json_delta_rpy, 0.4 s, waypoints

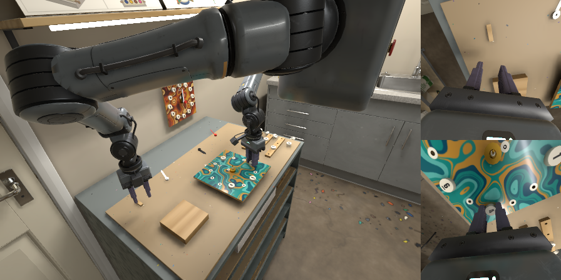R 243 -83 66, 0 0 -100, 95 -32 0, 23. L 451 338 103, 0 0 -100, -36 -93 0, 36. Base. Camera -86 584 633, 55 -66 -52, -79 -61 -7

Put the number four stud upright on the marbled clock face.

{"right": {"position": {"x": 0.4, "y": -0.2, "z": -7.3}, "rotation": {"roll": 0.0, "pitch": 0.0, "yaw": -6.9}, "grip": 0.00}, "left": {"position": {"x": 0.0, "y": -0.1, "z": 0.0}}, "base": {"forward": 0.0, "left": 0.1, "turn_left": 0.0}}
